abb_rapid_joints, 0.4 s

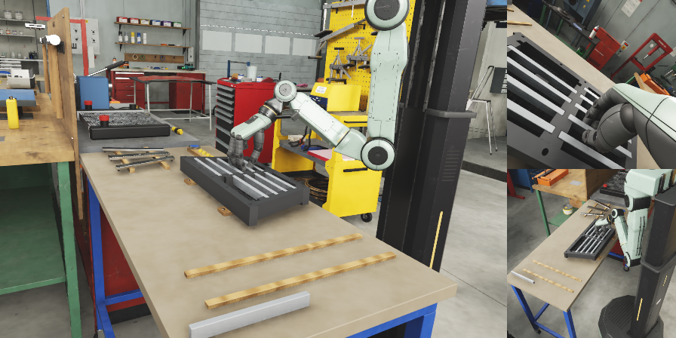R joints 30 -10 133 26 -92 -35, 444 -88 65, 5 0 -100, 97 23 5, 7, tips 19 42 149, 31 67 150, 8 68 149, -13 51 67. Torso joints 685. Base. Camera 698 1083 398, -22 -93 -28, -97 22 5
MoveAbsJ [29.7,-9.9,133.4,25.6,-91.6,-35.0], vmax, fine, tool0;
g_MoveTo 6.8;
Set_thumb [19.2,41.8,148.6];
Set_index [31.3,66.8,150.0];
Set_middle [8.3,68.5,149.3];
Set_ring [-13.4,51.5,67.2];
Set_torso [684.5];
Set_base [0.0,0.0,0.0];

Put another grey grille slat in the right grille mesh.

MoveAbsJ [29.7,-9.8,133.5,25.6,-91.8,-34.9], vmax, fine, tool0;
g_MoveTo 9.8;
Set_thumb [19.2,40.8,148.6];
Set_index [31.0,69.2,150.4];
Set_middle [8.5,70.4,149.9];
Set_ring [-13.4,51.1,67.4];
Set_base [-0.1,0.0,0.0];
